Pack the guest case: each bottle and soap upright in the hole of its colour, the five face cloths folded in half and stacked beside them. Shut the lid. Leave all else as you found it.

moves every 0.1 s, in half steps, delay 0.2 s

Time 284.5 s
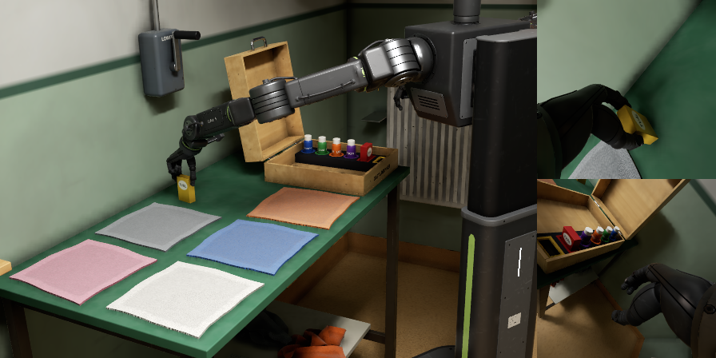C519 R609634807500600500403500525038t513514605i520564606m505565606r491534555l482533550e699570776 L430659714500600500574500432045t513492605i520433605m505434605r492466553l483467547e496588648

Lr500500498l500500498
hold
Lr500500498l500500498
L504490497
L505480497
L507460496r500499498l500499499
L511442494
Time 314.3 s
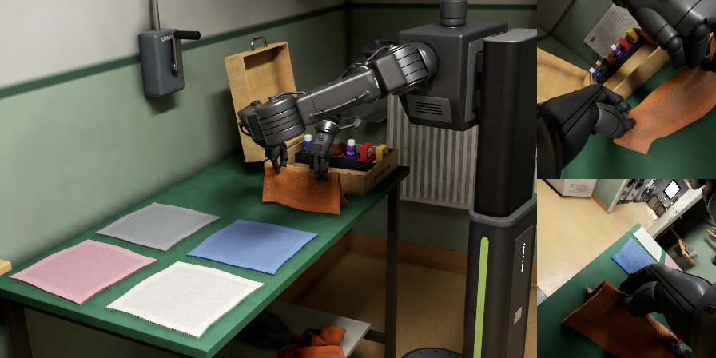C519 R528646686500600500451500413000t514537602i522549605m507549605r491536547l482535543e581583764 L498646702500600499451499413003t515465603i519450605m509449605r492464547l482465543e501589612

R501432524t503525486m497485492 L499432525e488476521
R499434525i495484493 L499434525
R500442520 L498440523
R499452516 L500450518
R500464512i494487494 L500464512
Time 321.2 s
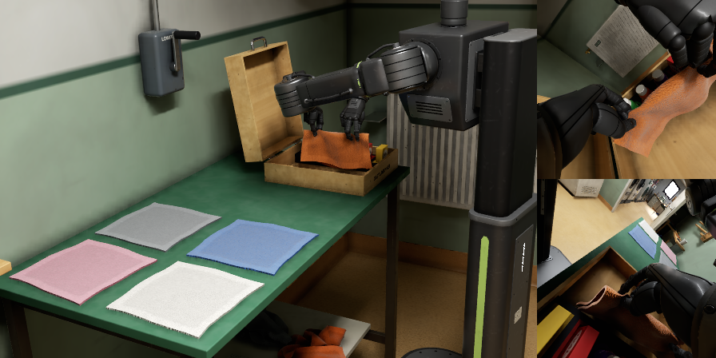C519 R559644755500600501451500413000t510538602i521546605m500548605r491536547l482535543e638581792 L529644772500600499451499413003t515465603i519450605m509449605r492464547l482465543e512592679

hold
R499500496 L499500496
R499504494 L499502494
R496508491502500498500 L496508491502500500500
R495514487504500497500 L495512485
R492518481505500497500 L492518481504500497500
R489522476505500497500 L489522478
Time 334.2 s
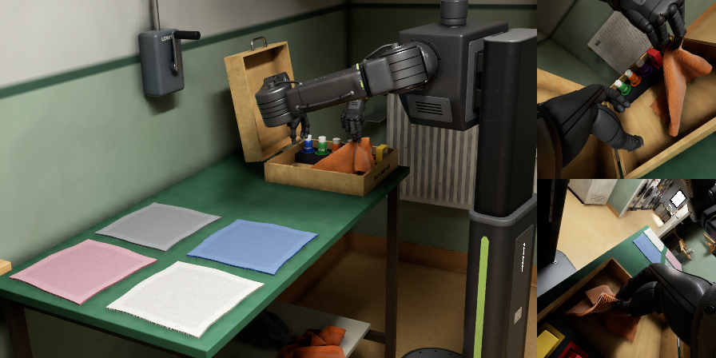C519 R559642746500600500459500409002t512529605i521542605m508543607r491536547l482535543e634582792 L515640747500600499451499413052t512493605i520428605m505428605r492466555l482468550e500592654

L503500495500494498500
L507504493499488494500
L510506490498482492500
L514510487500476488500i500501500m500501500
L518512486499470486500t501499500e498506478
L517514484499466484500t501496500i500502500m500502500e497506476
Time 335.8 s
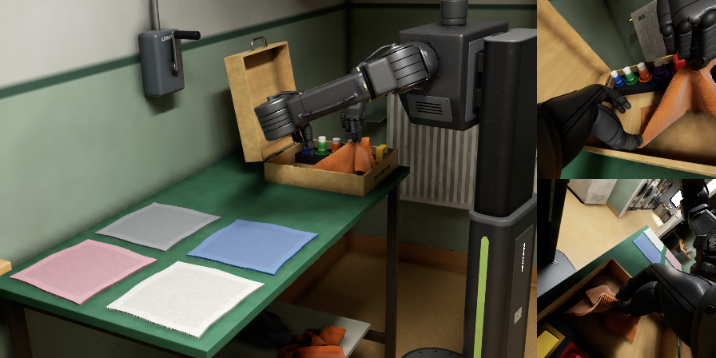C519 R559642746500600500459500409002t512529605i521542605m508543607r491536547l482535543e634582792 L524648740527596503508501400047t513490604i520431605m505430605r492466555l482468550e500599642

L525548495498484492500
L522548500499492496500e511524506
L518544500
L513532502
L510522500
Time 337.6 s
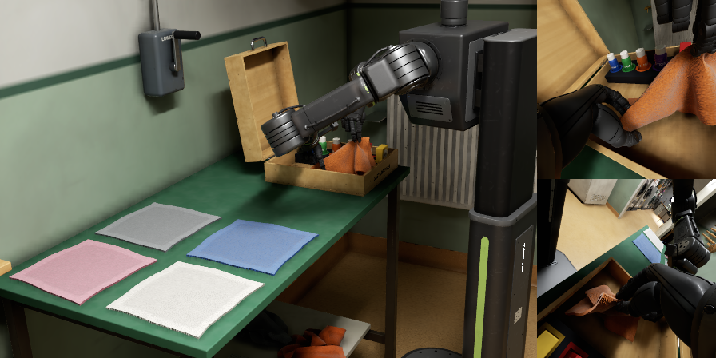C519 R559642746500600500459500409002t512529605i521542605m507543607r491536547l482535543e634582792 L530661739534594507523499403032t513484605i520439606m505439605r492466555l482468550e504606641

Lt500496500i500506500m500505500
Lt500496500i500506500m500505500
Lt500496500i500506500m500505500
Lt500495500i500506500m500505500
Lt500495500i500506500m500505500
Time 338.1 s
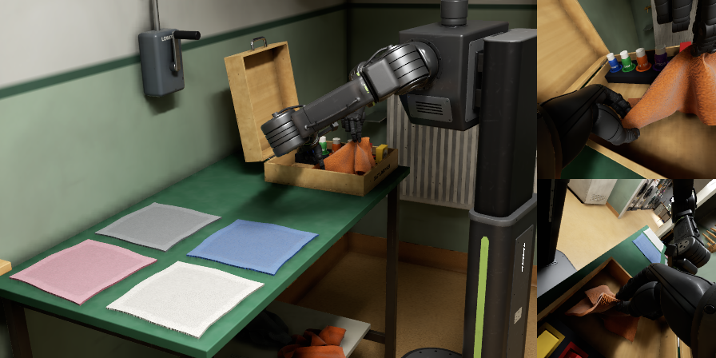C519 R559642746500600500459500409002t512529605i521542605m507543607r491536547l482535543e634582792 L530661739534594507523499403020t513479605i520447606m505446605r492466555l482468550e504606641

Lt500495500i500506500m500505500
Lt500495500i500506500m500505500
Lt500495500i500507499m500505500
Lt500495500i500507499m500505500
Lt500494500i500506499m500505500
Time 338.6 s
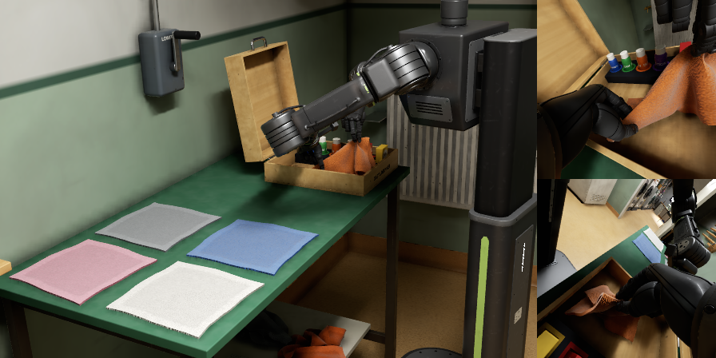C519 R559642746500600500459500409002t512529605i521542605m507543607r491536547l482535543e634582792 L530661739534594507523499403005t513472605i521456606m505453606r492466555l482468550e504606641

Lt500493499i499505498m500506499
Lt499497499m500507499
Lt500493498m500503498
Lt500487496i498505498m499505497r500500499
Lt501482495i498506498m499506496r500500497l501500498
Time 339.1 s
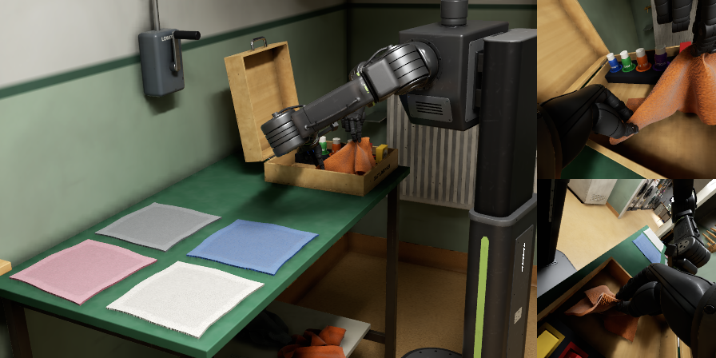C519 R559642746500600500459500409002t512529605i521542605m507543607r491536547l482535543e634582792 L530661739534594507523499403003t513474606i520460605m506456606r492466555l482468550e504606641

Lt501480494i497507497m499508496
hold
Lr500500498l501500498
Lr500500498
Lr500500498l500500498
Lr500500498l500500498
Lr500500498
Lr500500498l500499498
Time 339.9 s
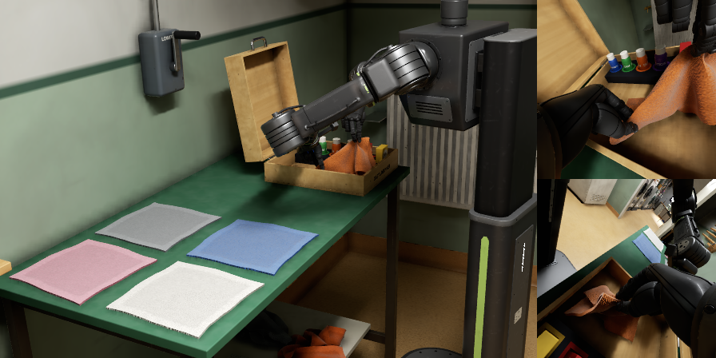C519 R559642746500600500459500409002t512529605i521542605m507543607r491536547l482535543e634582792 L530661739534594507523499403002t513472606i521458605m506456606r492466550l483467545e504606641

Lr500499498
hold
Ll500499499
Lr499499499
hold
Ll500499499
Lr500499499
L502498498
L502496500500502502500
R500500500 L501492504501506506500
R500498502500502500500 L500486512500510510500
R501498504 L498478519501514514500
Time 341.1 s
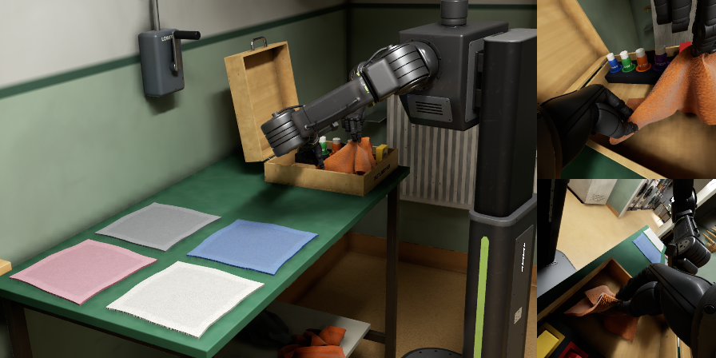C519 R559642746500600500459500409002t512529605i521542605m507543607r491536547l482535543e634582792 L530660740533594507522500403002t513472606i521458605m506456606r492464547l482465543e503606642

R501498506500504500500 L497470527500520518500
R502498508 L496466531500524520500
R502496508500504500500 L497462535500528522500
R502496508500504500500 L497462537501528524500
R502496508500504502500 L497462537501528524500
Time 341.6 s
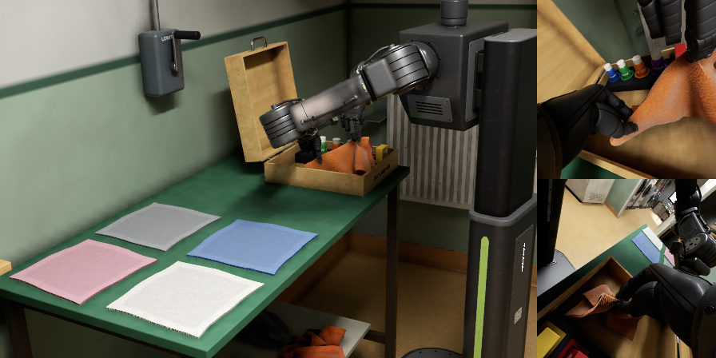C519 R559642748500600500457500410002t512529605i521542605m507543607r491536547l482535543e635582792 L529655745522598503508501400002t513472606i521458605m506456606r492464547l482465543e502602649

R502498508500504502500 L497462537501528524500
R502498508500504500500 L497464537500528522500
R500498508500504500500 L498466539500530518500
R500498508500504500500 L498470543501530516500
R500498508 L503472544500532512500
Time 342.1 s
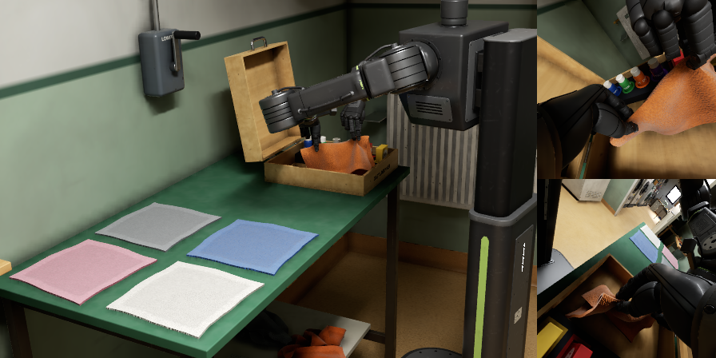C519 R559642750500600500454500411002t512529605i521542605m507543607r491536547l482535543e636581792 L528648753506600500487501401002t514472606i521458605m506456606r492464547l482465543e502595658

R502498508500504500500e502492502 L503476546502532508500
R502498508 L503480546501532504500
R500498508 L504482548502532502500
R499500506500502500500 L503484546502530502500
R499500506 L504486540502526502500
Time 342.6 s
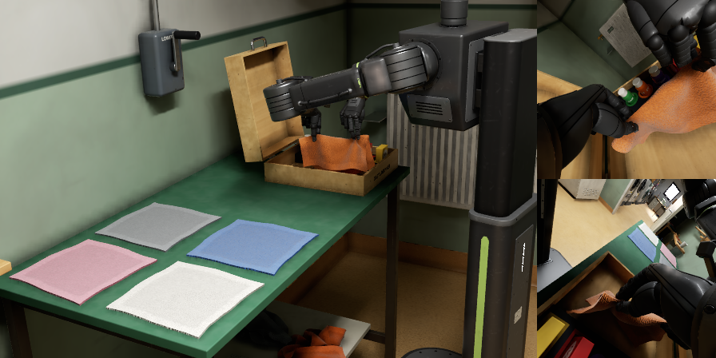C519 R559641752500600500452500412002t512529605i521542605m507543607r491536547l482535543e637580792 L528643763500600500465500406002t514472606i521458605m506456606r492464547l482465543e505592669

R501498504502502500500 L504488530500522500500
R500498502502502500500 L504492520500516500500
R502498500 L502494512
hold
hold
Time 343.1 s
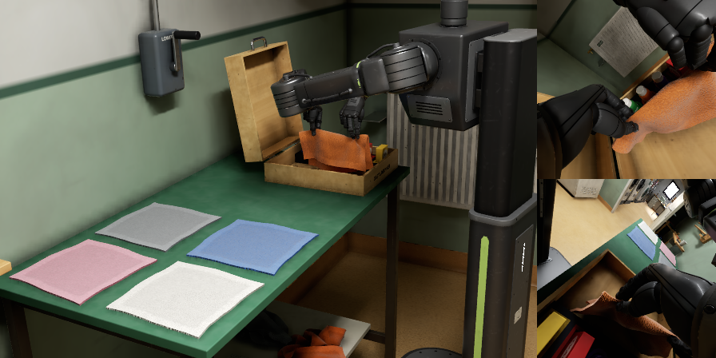C519 R559641753500600500451500413002t512529605i521542605m507543607r491536547l482535543e637580792 L529641770500600500451500413002t514472606i521458605m506456606r492464547l482465543e510592677

hold
hold
hold
L499498496
R499498496
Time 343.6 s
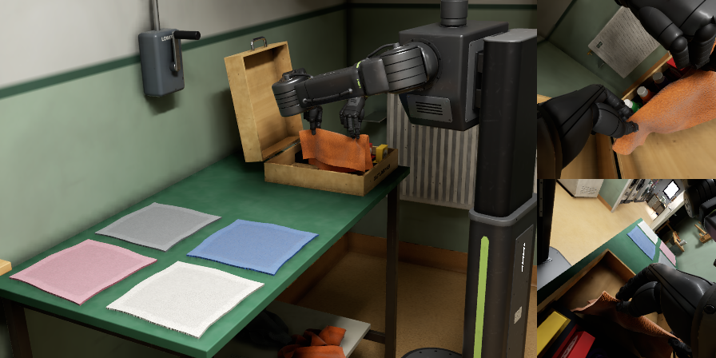C519 R559641753500600500451500413002t512529605i521542605m507543607r491536547l482535543e638580792 L528641771500600500451500413002t514472606i521458606m506456606r492464547l482465543e510592677

hold
L499498496500502500500
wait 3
L502496498502500500500
R502494498502500498500 L502494498504500499500
R502490500505500497500 L502490500505500497500
R502486502511500494500 L502486502507500496500
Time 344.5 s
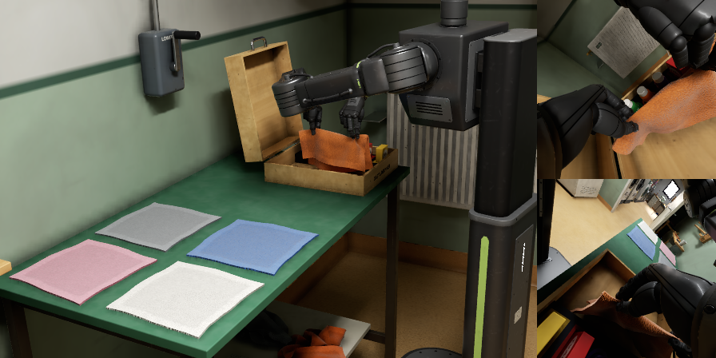C519 R559641753500600501451500413002t512529605i521542605m507543607r491536547l482535543e637580792 L528641771500600500451500413002t514472606i521458606m506456606r492464547l482465543e510592677

R505480503515500493500 L505480503511500494500e497500495
R505478507518500490500 L505476507515500491500e496500489
R506476509520500490500 L506476509516500491500
R506482511520500488500 L508480511518500490500
R508486511522500487500 L508488511518500490500
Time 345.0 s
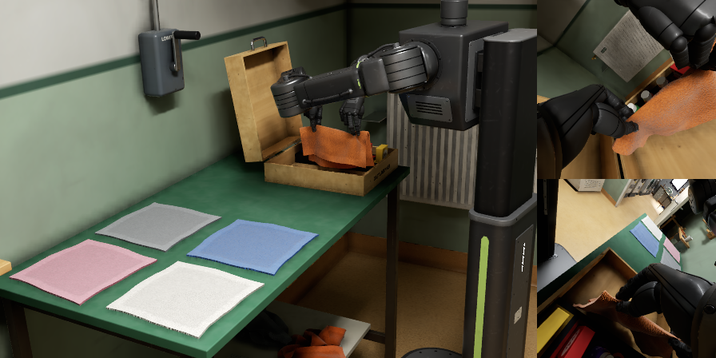C519 R560638755505599511451512413002t512528605i521542605m507543607r491536547l482535543e635576793 L529637772505600508451510413002t514472606i521458606m506456606r492464547l482465543e509592675

R509492513522500487500 L511494512518500490500
R509496513522500487500 L511496512516500491500
R509500513520500488500 L511500512516500491500
R509500513518500490500 L509500513515500491500
R508500511515500491500 L506500511513500493500
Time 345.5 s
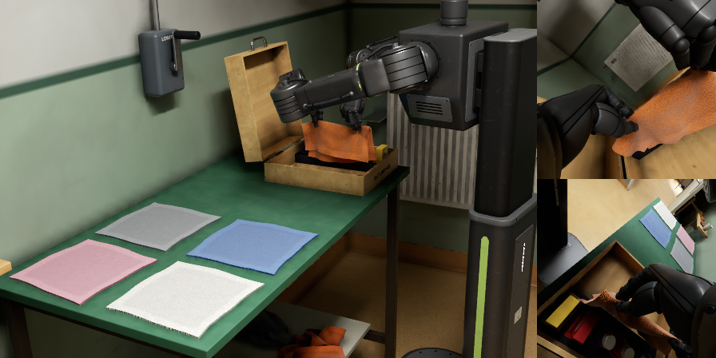C519 R561636758513596524453527416002t512528605i521542605m507543607r491536547l482535543e632573792 L531636775511598519452522415002t514472606i521458606m506456606r492464547l482465543e510596674

R505500507513500493500 L505500507511500494500
L505500503
R502500500
hold
hold
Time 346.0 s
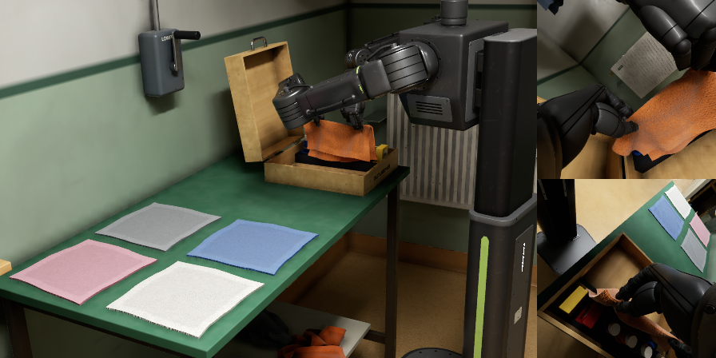C519 R562636761518593532455537419002t512528606i521542605m507543606r491536547l482535543e630571792 L532636778515595527453531417002t514471606i521458606m506456607r492464547l482465543e511599674

hold
R501500496 L499500496
R498502492 L498502492
R496506489 L495506487
R493512483 L493510483
R489516478 L487516478
R486522472 L486520472
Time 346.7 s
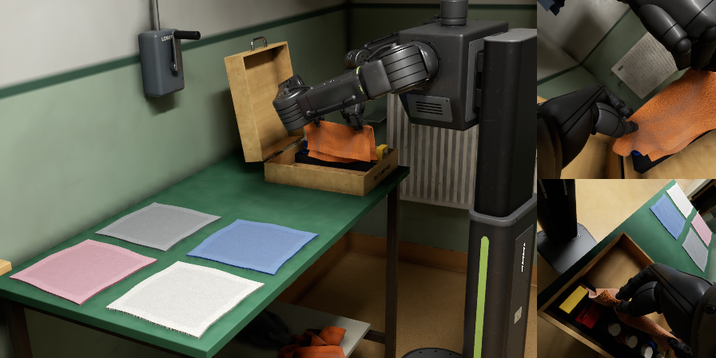C519 R562637760518593533455537419002t512528606i521542605m507543606r491536547l482535543e629572792 L532637777515595527453531417002t514471606i521458606m506456607r492464547l482465543e511600673

R484524471 L484522469
R484524469 L484524469
R483524467e466510493 L482524469
R484524469e464508491 L484524469
R482524469 L483524467
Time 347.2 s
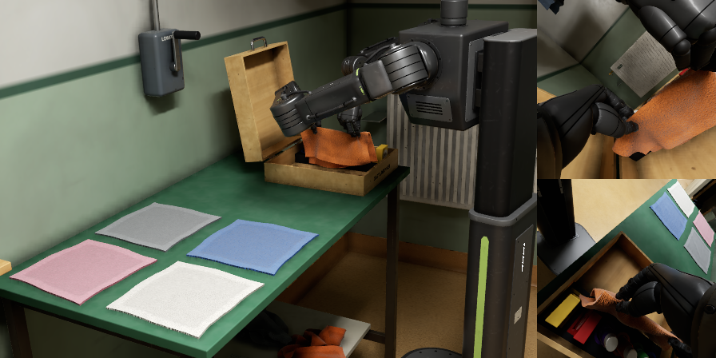C519 R559642755518593533455537419002t512528606i521542605m507543606r491536547l482535543e623574791 L529642772515595527453531417002t514471606i521458606m506456607r492464547l482465543e509603667

R483524467 L483522467
R483522467 L483522467
R483520465 L483520467
R483520465 L483520467498500502500
R483520467498500502500 L483522467e493502477
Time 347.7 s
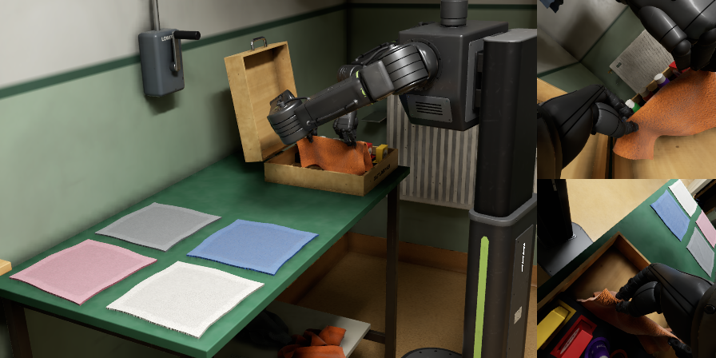C519 R555647748518593533455538419002t512528606i521542605m507543606r491536547l482535543e616577789 L525647765515595527453531417002t514471606i521458606m506456607r492464547l482465543e508606661

R484522469 L483522467496500503500
R486524470496500503500 L485524468496500501500
R486528470 L486526470495500503500
R488528472496500503500 L486528472495500503500
R489530474496500503500 L489530476493500504500
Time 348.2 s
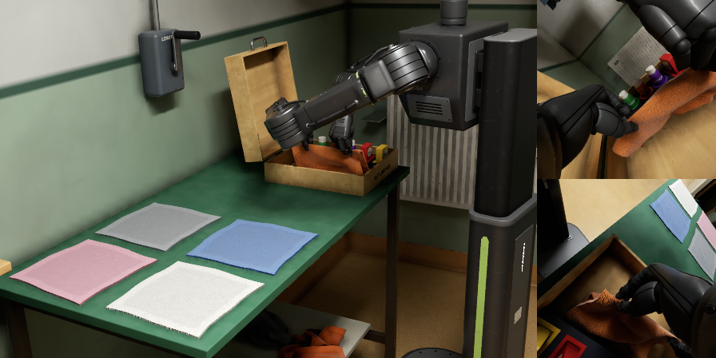C519 R551652742517593531454536419002t512528606i521542605m507543606r491536547l482535543e611580787 L521652759514596525453529417002t514471606i521458606m506456607r492464547l482465543e507607656

R489532476495500503500 L489532478493500504500
R489534478495500503500 L492534479493500505500
R492536481493500504500 L492534479491500506500
R493536483493500505500 L492536481491500506500
R495538487493500505500 L493536485489500506500
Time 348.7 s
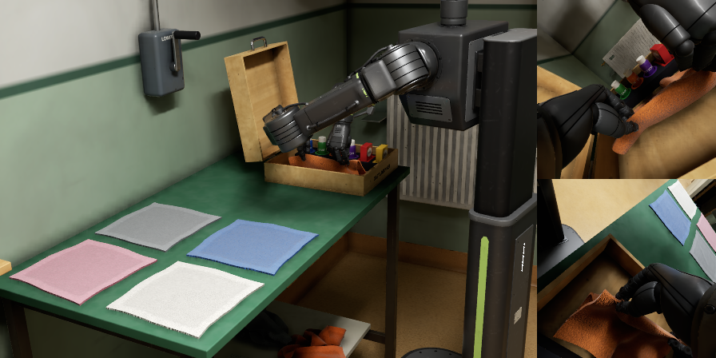C519 R549659737516595528454533418002t512528606i521542605m507543606r491536547l482535543e608586784 L519659754512597521452524416002t514471606i521458606m506456606r492464547l482465543e507608654

R496534489493500505500 L496534489489500506500
R498528490 L498528492491500506500
R498520492496500503500 L499520494
R501512494496500503500 L501512496496500503500
R501506496 L501506496
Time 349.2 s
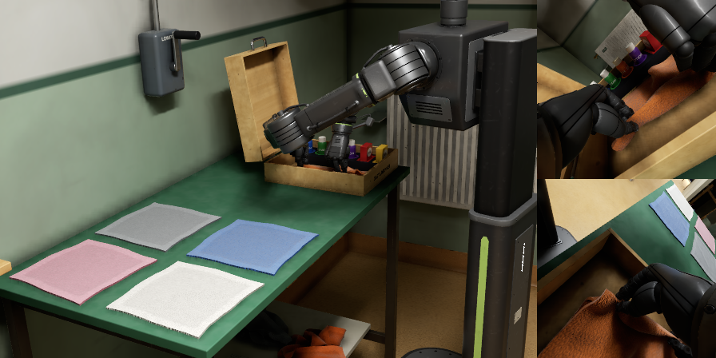C519 R547666735513596524453527416002t512528605i521542605m507543606r491536547l482535543e608591783 L517666752508599514451516414002t514472606i521458606m506456606r492464547l482465543e508609655

hold
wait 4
L502498500
L502498502
hold
hold
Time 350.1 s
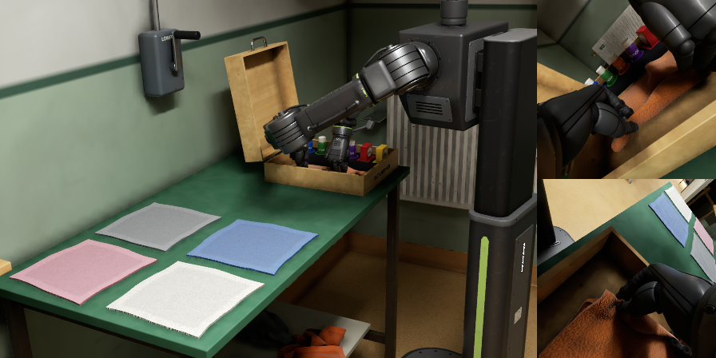C519 R547667734512597523453526416002t512528605i521542605m507543606r491536547l482535543e608591783 L517667751507599513451514414002t514472606i521458606m506456606r492464547l482465543e508609656

hold
R502496500 L502494500
R502490500498500500500e498490502 L502488500498500500500
R502476500496500503500 L502476500
R502464502493500504500 L504462499496500503500
R502446502491500506500 L504446499495500503500
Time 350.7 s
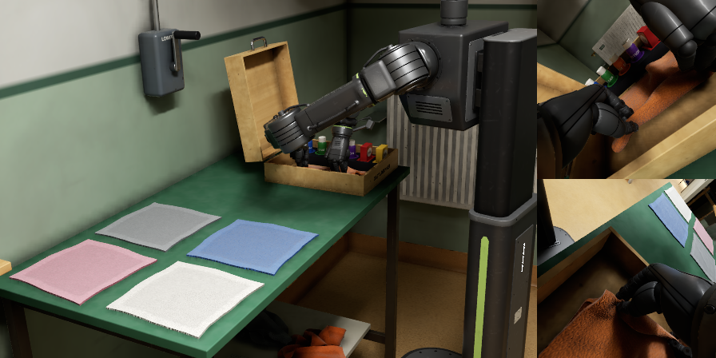C519 R547666734512597522453525416002t512528605i521542605m507543607r491536547l482535543e608590783 L517666752507599512451514414002t514472606i521458606m506456606r492464547l482465543e507608656

R505436503489500506500 L504434501493500504500e479456508
R505426503487500507500 L504426501493500504500
R505424503485500507500 L504424501493500505500
R503422504485500507500 L504422501493500505500
R502422502485500509500 L504422501493500504500
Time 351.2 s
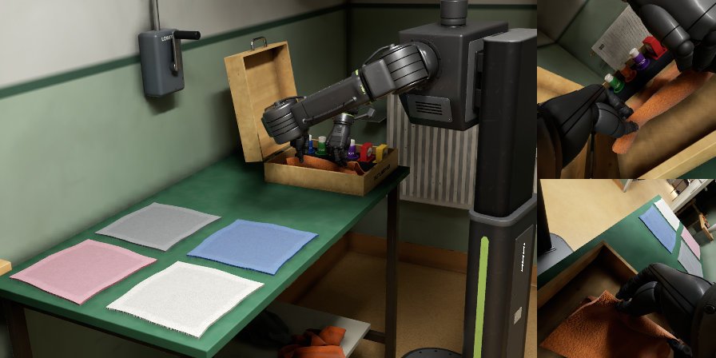C519 R547654735508599515452517414002t512528605i521542605m507543607r491536547l482535543e614585787 L518654752505600508451509413002t514472606i521458606m506456606r492464547l482465543e503600656

R503424504485500507500 L502422500493500504500
R502424500485500507500e525474511 L502424498493500504500
R496430489487500507500 L495428487493500504500
R489436474489500506500 L489436474495500503500
R477454458 L479452457
